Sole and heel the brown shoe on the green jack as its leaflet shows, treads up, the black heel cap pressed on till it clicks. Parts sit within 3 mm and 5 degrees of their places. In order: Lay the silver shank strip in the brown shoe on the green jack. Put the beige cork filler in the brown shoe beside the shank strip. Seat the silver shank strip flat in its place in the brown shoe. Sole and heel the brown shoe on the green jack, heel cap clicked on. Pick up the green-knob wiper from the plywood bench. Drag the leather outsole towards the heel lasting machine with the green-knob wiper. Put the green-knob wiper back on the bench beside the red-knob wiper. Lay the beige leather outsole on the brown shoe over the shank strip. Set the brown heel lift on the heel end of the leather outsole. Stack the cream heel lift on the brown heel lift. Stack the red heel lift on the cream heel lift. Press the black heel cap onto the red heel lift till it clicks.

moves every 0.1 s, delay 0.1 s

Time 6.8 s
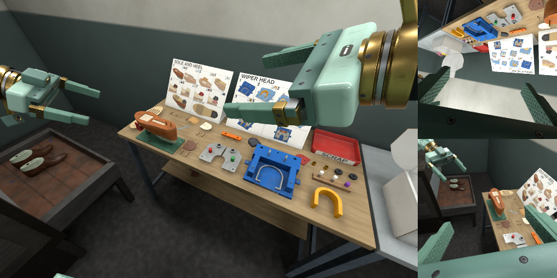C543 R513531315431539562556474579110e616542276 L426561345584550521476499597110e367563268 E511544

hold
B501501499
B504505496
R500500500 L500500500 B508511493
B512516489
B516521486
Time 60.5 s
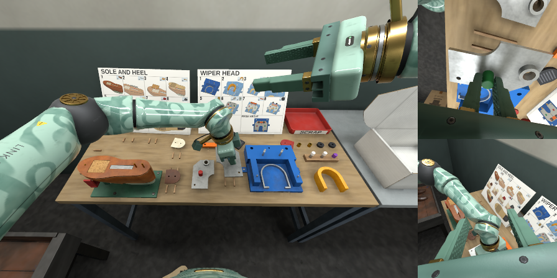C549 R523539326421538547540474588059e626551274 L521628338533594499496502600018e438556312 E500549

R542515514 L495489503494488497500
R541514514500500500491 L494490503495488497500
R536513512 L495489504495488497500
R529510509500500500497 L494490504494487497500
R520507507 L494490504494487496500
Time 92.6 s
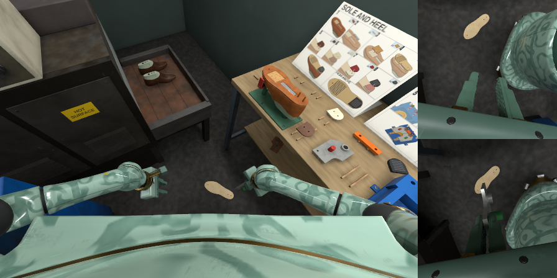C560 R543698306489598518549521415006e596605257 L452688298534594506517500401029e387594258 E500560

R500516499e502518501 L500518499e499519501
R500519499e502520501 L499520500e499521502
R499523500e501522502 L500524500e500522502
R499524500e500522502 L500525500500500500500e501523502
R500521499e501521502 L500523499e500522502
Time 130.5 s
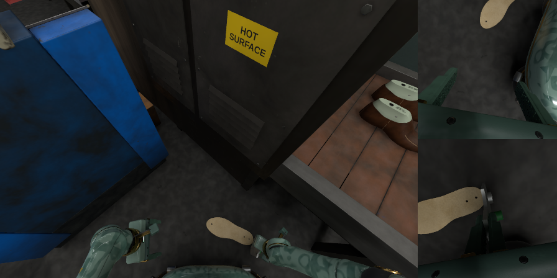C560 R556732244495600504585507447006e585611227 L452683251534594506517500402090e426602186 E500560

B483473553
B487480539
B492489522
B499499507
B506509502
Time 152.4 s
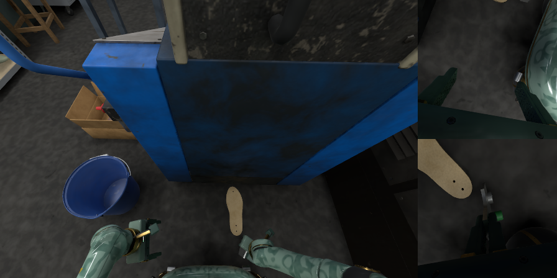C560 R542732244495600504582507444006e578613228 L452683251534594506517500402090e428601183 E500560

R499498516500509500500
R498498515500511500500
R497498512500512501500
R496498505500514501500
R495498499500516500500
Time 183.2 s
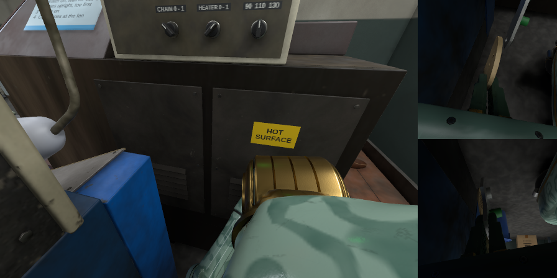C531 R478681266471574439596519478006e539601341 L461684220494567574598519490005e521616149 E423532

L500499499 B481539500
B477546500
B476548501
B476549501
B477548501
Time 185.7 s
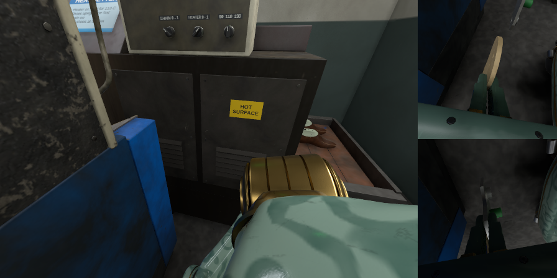C531 R481675276478593471596516478006e545602338 L461684221494567574598519490005e521616149 E423532

R503491510511501497500
R503491510511502497500
R503491511510502497500
R503491510510501497500
R503492509509501498500
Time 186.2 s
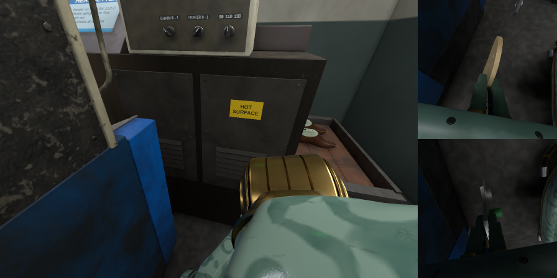C531 R482671282483598492597514478006e545604335 L461684221494567574598519490005e521616149 E423532

R503494507507501498500
R502495505505501498500
R501496503503500499500
R501497501502500500500
hold
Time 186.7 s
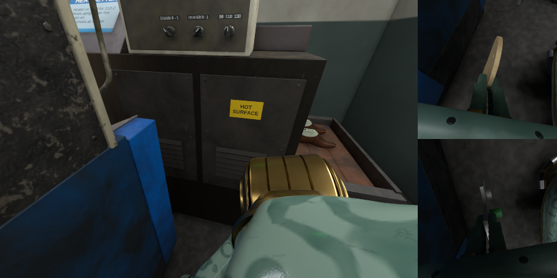C531 R483669285487599503597514478006e545607332 L461684221494567574598519490005e521616149 E423532

hold
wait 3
R500499500
hold
hold
hold
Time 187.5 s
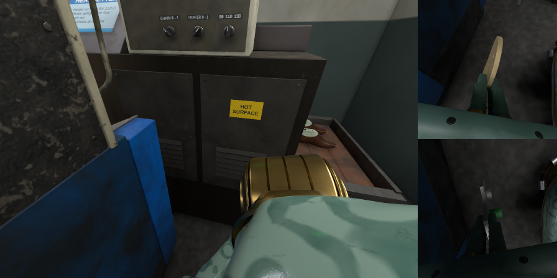C531 R483669285487599503597514478006e545607332 L461684221494567574598519490005e521616149 E423532

L500498500
R500495500e503497499 L500496500e497497494
R500491500e503494498 L500493500e493493489
R500487499500500501500e503490498 L500489500e492489488
R500485500e503487498 L500485499e494486489
R500481500e502484498 L500482499e494483490
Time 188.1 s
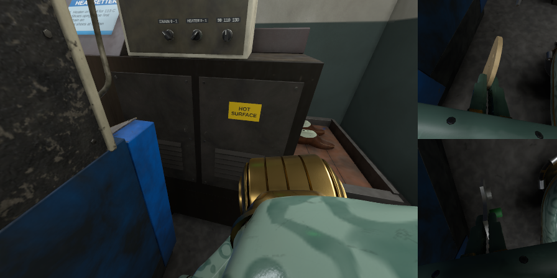C531 R482669286486599503597514478006e544607331 L459684221494567574598520490005e517616146 E423532

R500478500e502482498 L500480500500500501500e494481490
R500475500e502481498 L500477500e495480490
R500473500e503481499 L500474499e495479490
R499473500500500501500e502480499 L500474500e496479491
R500476500e502480499 L500477500e496479494
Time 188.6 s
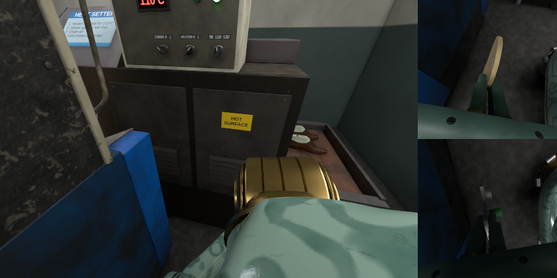C531 R475669287486599503597514478006e539609332 L452683223493567574597520490005e508617142 E423532

R501478500e502481499 L501479500e497480495
R500479500e502481499 L501480500e497480496
R500480501e501481499 L500480499e498480497
R500478500e501480499 L500479499e498480497
R500476500e501480499 L501478500e498479497
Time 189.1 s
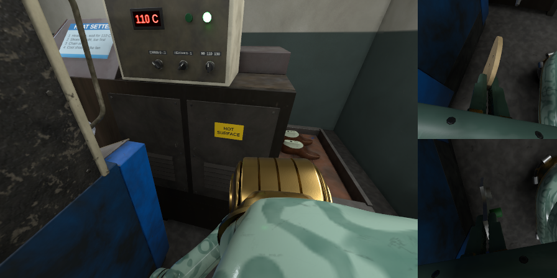C531 R468669289485599503596515478006e533611333 L445684224493567574597520490005e499618141 E423532

R500478500e502480498 L500479500e498479497
R501478500e502480499 L500479500e498479497
R501478499e501480499 L500479500e499480498
R500479500e501480499 L501480499e499480499
R500480500e501480499 L501481499e499479499
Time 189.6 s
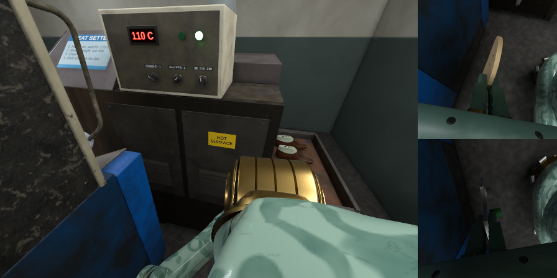C531 R461669290485599503596515478006e527611333 L438684226493567574597520490005e491618141 E423532

R500477500e501479499 L500478500e498479498
R501477500e501480499 L500479499e498479498
R501479500e501480499 L501480499e499480499
R501480500e501480499 L501480500e499480500
R500479500e501480499 L500480500e499480500
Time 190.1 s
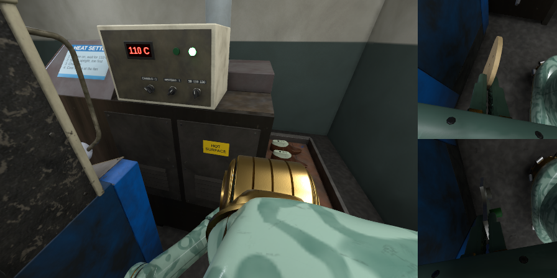C531 R456670292485599503596515478006e522611334 L433685227494567574597520490005e485617142 E423532

R500479499e501480499 L500481500e499480500
R501479499e501479499 L500481500e499480500
R501478500e501479499 L500479499e499479499
R500478501e501479499 L501479499e500479499
R500479500e500479499 L501480500e500479500
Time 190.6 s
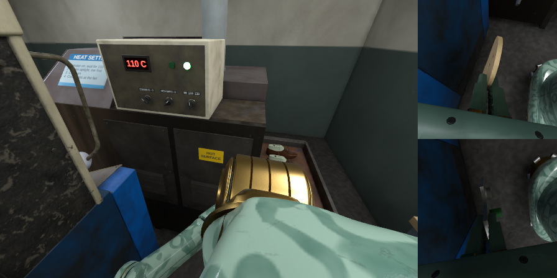C531 R450671293485599503596515478006e516612335 L427685228493567574597520490005e478618143 E423532

R500477500e500478500 L501479500e499478500
R501478500e500478500 L501479500e499479500
R501478500e500479499 L500479500e500479500
R500479500e500479499 L500480500e500479501
R500480500500500500500e500479499 L501481499e500479501
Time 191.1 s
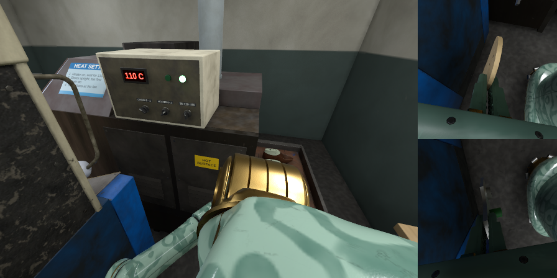C531 R445671294486599503596515478006e511612335 L422685230493567574597520490005e473618144 E423532

R501479500e500479499 L501480499e500479501
R501477500e500478500 L500479500e499479500
R501479499e500479499 L500480500e499479501
R500480500e500479499 L501480499e500479501
R501479500e500478500 L501480500500500499500e500479501
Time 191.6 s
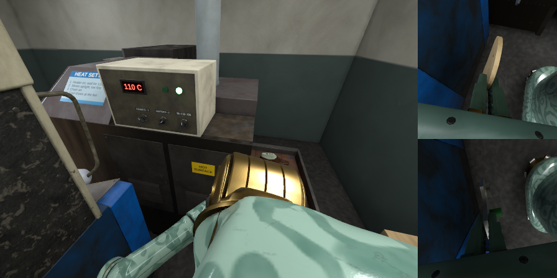C531 R440672295486599503597515478006e507611336 L417686230494567574597520490005e469618145 E423532

R501479500500500500500e500478500 L501481500e499479502
R501482500e500479499 L501484500e500479503
R500486500e500482499 L501488499e500483503
R500490500500500500500e499488500 L500491499e500488502
R500493500e499493501 L500494500e499494500
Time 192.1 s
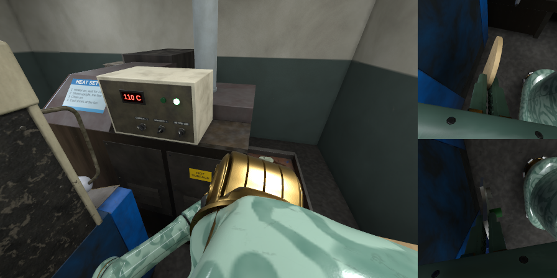C531 R437674296486599503597514478006e504611336 L414688231494567574598520490005e465618148 E423532

Re499497501
hold
hold
hold
B500501504
B500501510
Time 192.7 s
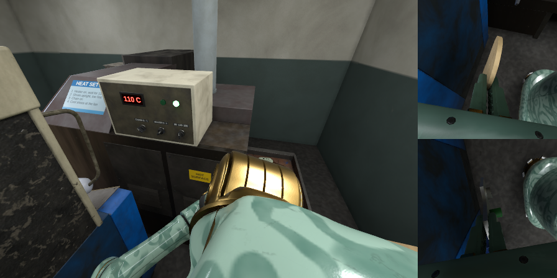C531 R437674296486599503597514478006e503611337 L414689231494567574598519490005e464618148 E423532

L500499499500500500500 B500502517
R501498499 B500503523
B499503530
B499503536
B500504542
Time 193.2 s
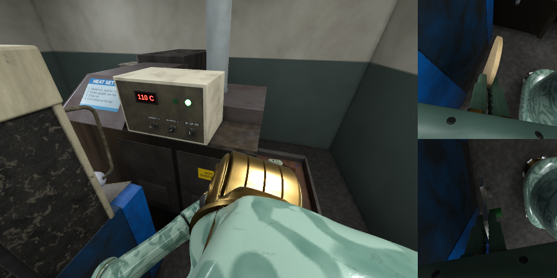C531 R437674296486599503597514478006e503611336 L414689231494567574598519490005e465618148 E423532

B500505548
B499506553
B499506558
B499506564
B499507566
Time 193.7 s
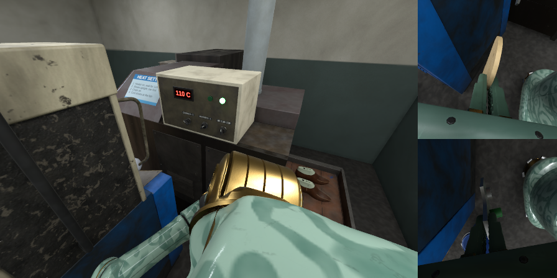C531 R437674296486599503597514478006e503611336 L414689231494567574598519490005e464618148 E423532

B499508571
B499508575
B499508576
B499508580
B499508582
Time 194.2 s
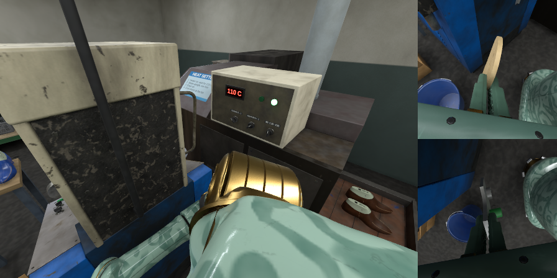C531 R437674296486599503597514478006e503611336 L414689231494567574598519490005e464618148 E423532

B499508583
B499508582
B499509582
B499509582
B499508580
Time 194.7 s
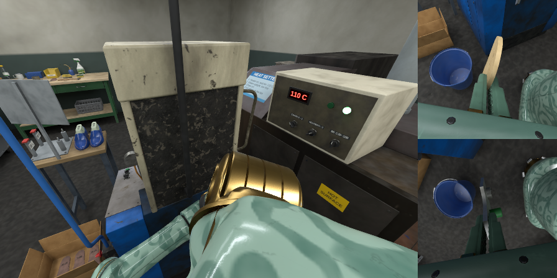C531 R437674296486599503597514478006e503611336 L414688231494567574598519490005e464618148 E423532

B499508581
B499508577
B499508574
B499507571
B499507569
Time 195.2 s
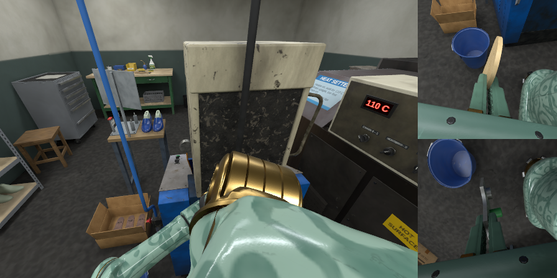C531 R437674296486599503597514478006e503611337 L414689231494567574598519490005e464618148 E423532

B499507564
B499506560
B499505555
B500505550
B500505543
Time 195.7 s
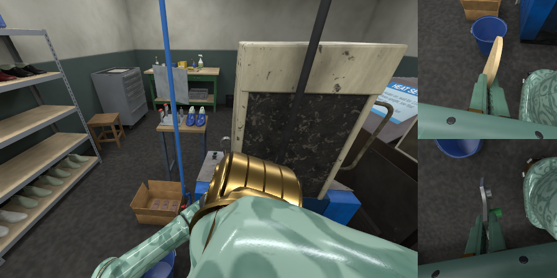C531 R437674296486599503597514478006e503611337 L414689231494567574598519490005e464618148 E423532

B500504538
B500503532
B499503525
B499502519
B500501513
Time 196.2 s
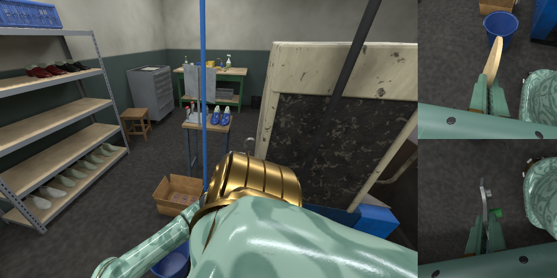C531 R437674296486599503597514478006e502611336 L414689231494567574598519490005e465618147 E423532

hold
hold
hold
hold
hold
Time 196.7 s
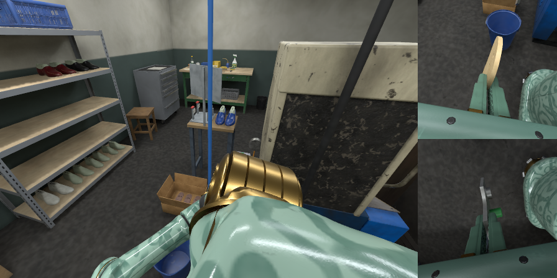C531 R437674296486599503597514478006e503611336 L414688231494567574598519490005e464618148 E423532

R500499501500501500500 L500498499500499499500
R500498501500503500500 L499496499500499498500
R500495502499506499500 L498494499500498497500
R499493503498508499500 L497492498501497495500
R498492505498511498500 L496489497501496493500
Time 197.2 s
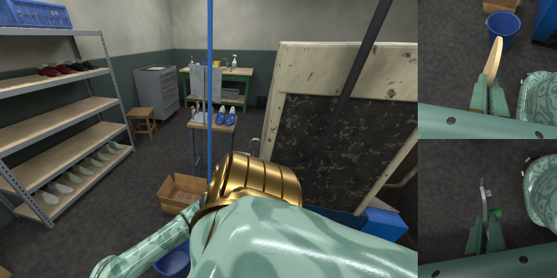C531 R437673297488599503595512472006e503611336 L413687231495567574599515493005e464617147 E423532

R498490506498513498500 L495486497501495491500
R498490506498514498500 L494485497501494491500
R499490507498515498500 L493485497501494491500
R499490507498515498500 L494485496501494490500
R498489507498515498500 L494485496501494490500
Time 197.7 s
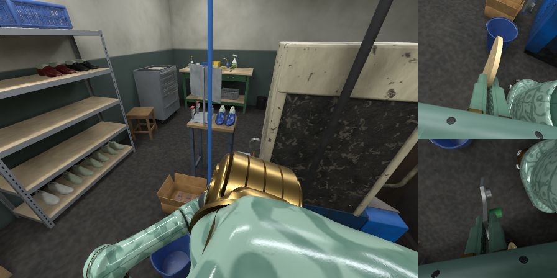C531 R436669300493600501585507448006e502610337 L410679229499566575600498503005e460615144 E423532

R497489506498515498500 L494484497501494491500
R498490506498515498500 L494484497501494491500
R498490507498515498500 L494485496501494490500
R498489507498515498500 L493485497501494490500
R498489507498515497500 L494485497501494491500
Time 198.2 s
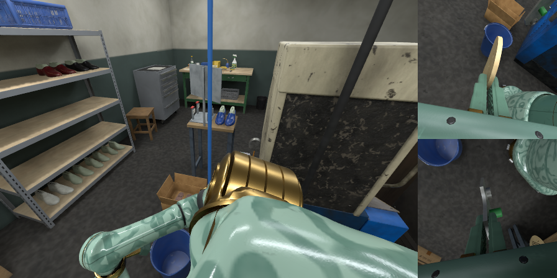C531 R434664304497600498566501425006e501609338 L406671227503565576597479514005e456612141 E423532

R498490507498515497500 L494485497501494491500
R498490506498515498500 L493484497501494490500
R498489506498514498500 L494484497502494490500
R497489505497514498500e499498502 L493483499502494491500
R497490505497515499500 L492482500502494491500
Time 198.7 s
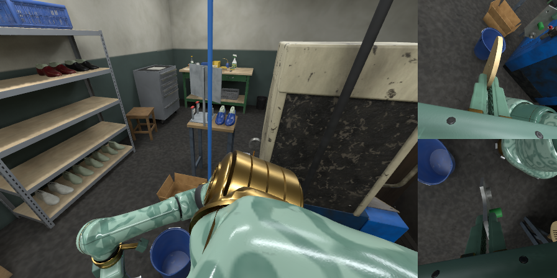C531 R433659308502600494542494410006e499607341 L403662226505562578589461524005e453608138 E423532

R496490505496515500500 L492481502503494491500
R495490504495514500500 L491480504504494491500
R495490503495514500500 L491479505505494491500
R494490503494514501500 L490479506505494492500
R494490502493514502500 L490479506505494492500
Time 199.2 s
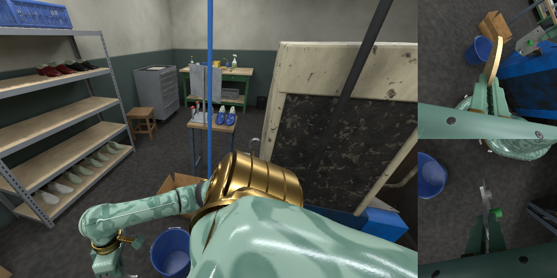C531 R430654310499599485516485402006e499605342 L397652228506555583577445531005e449606137 E423532

R494491502494513502500 L490479506505494491500
R493490502494513502500 L490479506505494491500
R493490502494514502500 L490479506504494492500
R493491502494514502500e506502500 L490479506504494492500
R494491502493514502500e507502499 L491479506505494491500
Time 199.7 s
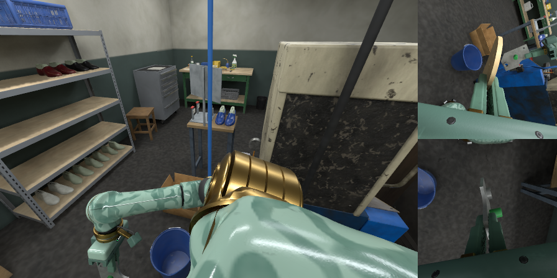C531 R426650311490596474490473404006e502604344 L391640231505547588563430533005e445604138 E423532

R493490502493514502500e506501500 L490479506505494491500
R493490503494513502500 L490478505505494492500
R493490502494513502500 L490479505505494492500
R493489503493514503500 L490479506505494492500
R494490503493514502500 L491481506505494492500
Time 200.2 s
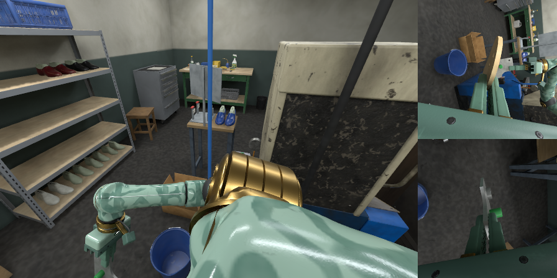C531 R422645312479592466467461414006e505605344 L385629234502538593547418533005e442602139 E423532

R493490503493514502500 L491481506506494492500
R493490503493513502500 L491483505507494493500
R493491502494513502500 L492485505507494494500
R493490503494514503500e506505495 L492486505507493493500
R493490502493514503500 L492486506507493493500
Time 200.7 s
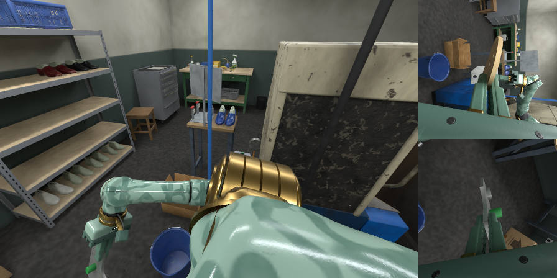C531 R418640314466586462448450431006e508606344 L380620237495527596531409527005e440602140 E423532

R493490502494513504500 L493486506508494494500
R493491502495513505500 L493486505508494494500
R494491501496513506500 L493486505507494494500
R494492500497513506500 L493486505507494494500
R494492499497513507500 L492486505508494494500
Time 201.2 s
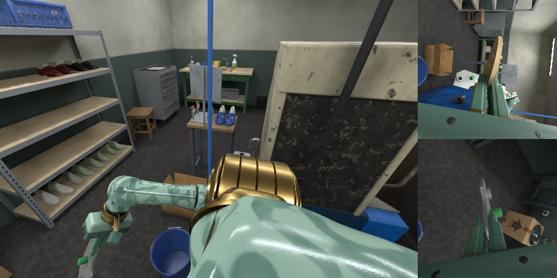C531 R414636315449579466437439452006e512609340 L376612240486514598517403517005e441603143 E423532

R494492499497513508500 L492487505508493494500
R494492499498513508500e510513478 L493487504507493494500
R494492500498513508500 L493487504507494494500
R495492499498513508500 L494489503506495495500
R495492500498513508500 L495492503505496496500
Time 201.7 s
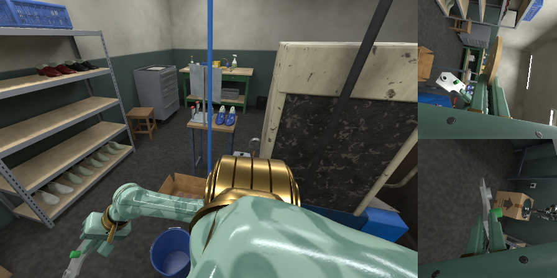C531 R410633315433571477436429469006e517615330 L371606243477504597505400505005e442606145 E423532

R494491500498512508500 L497494502503498498500
R495492500498512509500 L499496501502499499500
R495492500498513509500 L500497500501499499500
R496492499498513508500
R496491499498513508500
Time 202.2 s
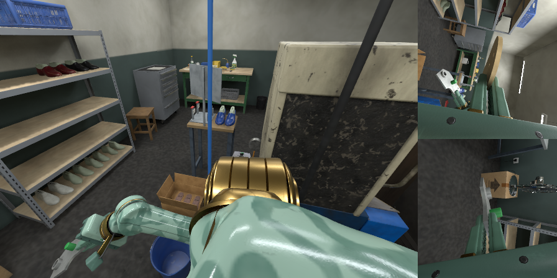C531 R407630316420559493442420487006e520621315 L370604243472500596500400500005e442606146 E423532

R495492500498513508500
R495492500498512508500
R496492500498511508500
R497493500499510507500
R498494499499508506500
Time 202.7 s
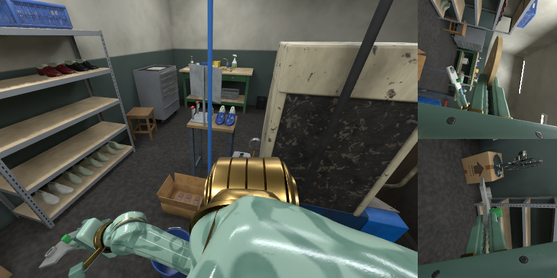C531 R404626317413547514453412505006e520625297 L370604243472500596500400500005e442606146 E423532

R499495499499505504500
R499496500500503503500
hold
hold
R501498499500500501500
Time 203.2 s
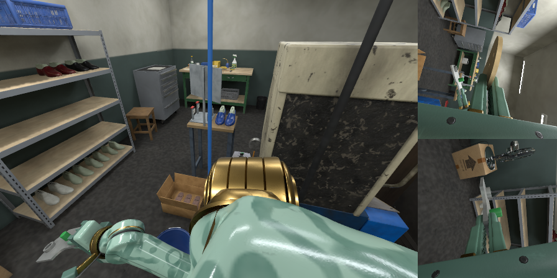C531 R404625317412543520458410509006e519625289 L370604243472500596500400500005e442606146 E423532

hold
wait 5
E506501
E525504
E554510
E587516
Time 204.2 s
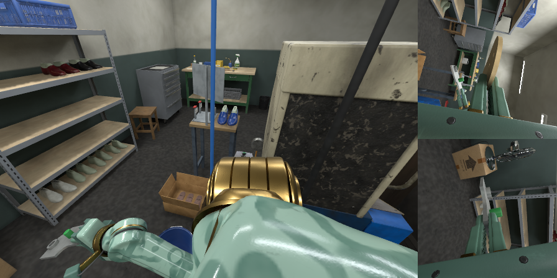C532 R406625319413543523458410511006e520625288 L370604248475500597500400500005e439606148 E425532

E616522
L501499499 E637525
E649527
E652528
E644527
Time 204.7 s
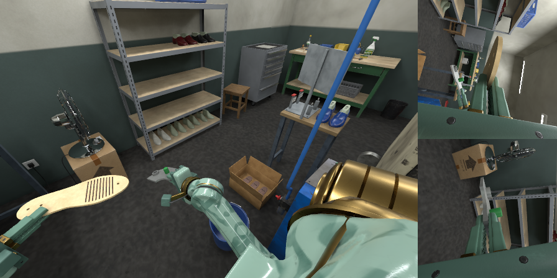C538 R473623358442543569472410533006e548623266 L402602320536500593500400500005e401604199 E460538

E625523
E599518
E565512
hold
hold
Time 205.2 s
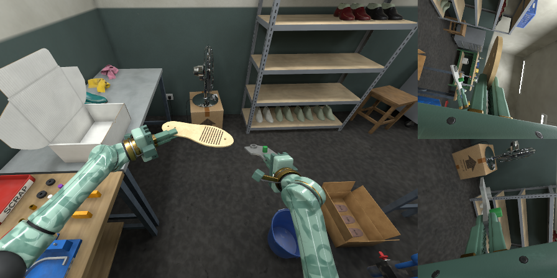C545 R550621350493543590496410543006e558621232 L470600361583500555500400500005e399602263 E495545

hold
hold
hold
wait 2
B499499504
B495497513
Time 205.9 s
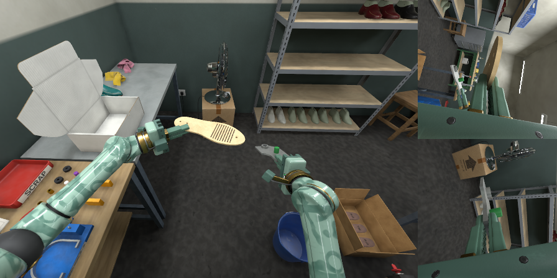C546 R559621346500543590500410543006e558621228 L480600363587500548500400500005e402602270 E500546

B490495526
B485492540
B481489552
B477486561
B475485568
